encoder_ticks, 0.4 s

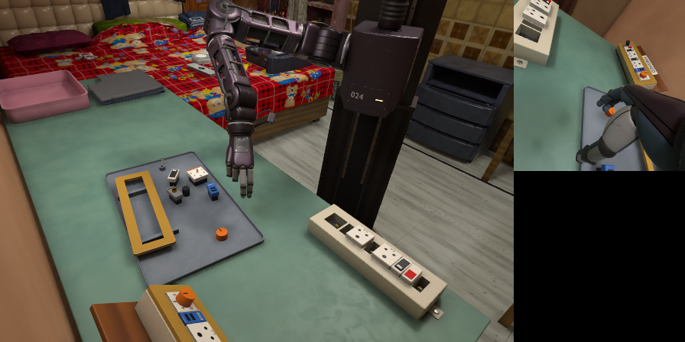R joints 118 55 -140 114 70 -27 38, 493 -189 80, -1 0 -100, 86 52 -1, 70, tips 13 -2 104, 20 80 105, 5 81 105, -8 34 55, -18 33 50. Torso joints 586. Base. Camera 1048 108 568, -73 -35 -58, -46 89 4
3390,2675,456,3340,2843,1739,2484,70,13,-2,104,20,80,105,5,81,105,-8,34,55,-18,33,50,586,0,0,2048

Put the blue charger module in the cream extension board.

3279,2788,603,3167,3336,1654,1714,70,13,-2,104,20,81,105,5,81,105,-8,34,55,-18,33,50,586,0,0,2048
